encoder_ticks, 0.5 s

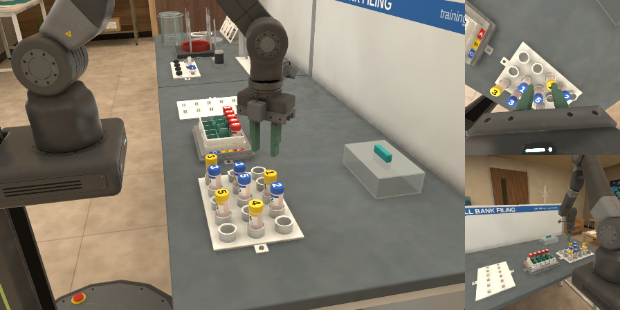R joints 10 42 99 1 39 -56, 481 -139 123, 0 1 -100, 71 -70 -1, 35. Torso joints 525. Base. Camera 288 -889 502, 14 88 -46, 98 -18 -3
2164,2526,3173,2059,2495,1407,35,525,0,0,2048

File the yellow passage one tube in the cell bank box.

2202,2598,3153,2053,2442,1373,35,525,0,0,2048
